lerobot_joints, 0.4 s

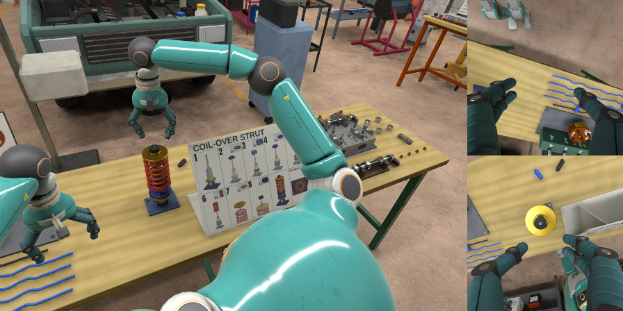R joints 154 36 -115 59 140 -92 168, 548 -34 337, 0 0 -100, -56 -83 0, 55, tips 0 -36 146, 12 36 147, -12 35 147. L joints 124 93 -75 115 -66 100 137, 419 292 263, 2 0 -100, 9 100 0, 92, tips 0 55 146, 12 -53 147, -12 -54 147. Torso joints 413. Base. Camera -79 326 850, 51 -57 -64, -71 -70 6
{"right_j1.pos": 154.0, "right_j2.pos": 36.2, "right_j3.pos": -115.4, "right_j4.pos": 59.5, "right_j5.pos": 140.3, "right_j6.pos": -91.6, "right_j7.pos": 167.6, "right_grip.pos": 43, "right_thumb_x.pos": 0.0, "right_thumb_y.pos": -36.3, "right_thumb_z.pos": 145.5, "right_index_x.pos": 11.5, "right_index_y.pos": 35.7, "right_index_z.pos": 146.7, "right_middle_x.pos": -11.5, "right_middle_y.pos": 35.1, "right_middle_z.pos": 146.8, "left_j1.pos": 124.1, "left_j2.pos": 92.6, "left_j3.pos": -75.3, "left_j4.pos": 114.7, "left_j5.pos": -65.6, "left_j6.pos": 99.6, "left_j7.pos": 137.2, "left_grip.pos": 73, "left_thumb_x.pos": 0.0, "left_thumb_y.pos": 55.2, "left_thumb_z.pos": 145.8, "left_index_x.pos": 11.5, "left_index_y.pos": -53.4, "left_index_z.pos": 147.0, "left_middle_x.pos": -11.5, "left_middle_y.pos": -54.2, "left_middle_z.pos": 147.1, "t1.pos": 412.7, "forward.pos": 0.0, "left.pos": 0.0, "turn_left.pos": 0.0}

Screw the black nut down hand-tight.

{"right_j1.pos": 158.4, "right_j2.pos": 37.6, "right_j3.pos": -116.2, "right_j4.pos": 62.8, "right_j5.pos": 142.7, "right_j6.pos": -92.9, "right_j7.pos": 169.4, "right_grip.pos": 44, "right_thumb_x.pos": 0.0, "right_thumb_y.pos": -35.8, "right_thumb_z.pos": 145.5, "right_index_x.pos": 11.5, "right_index_y.pos": 35.9, "right_index_z.pos": 146.9, "right_middle_x.pos": -11.5, "right_middle_y.pos": 35.6, "right_middle_z.pos": 147.0, "left_j1.pos": 124.2, "left_j2.pos": 92.6, "left_j3.pos": -75.3, "left_j4.pos": 114.7, "left_j5.pos": -65.5, "left_j6.pos": 99.7, "left_j7.pos": 137.2, "left_grip.pos": 73, "left_thumb_x.pos": 0.0, "left_thumb_y.pos": 55.4, "left_thumb_z.pos": 145.8, "left_index_x.pos": 11.5, "left_index_y.pos": -54.6, "left_index_z.pos": 146.9, "left_middle_x.pos": -11.5, "left_middle_y.pos": -54.5, "left_middle_z.pos": 147.1, "t1.pos": 412.4, "forward.pos": -0.2, "left.pos": -0.2, "turn_left.pos": 0.0}
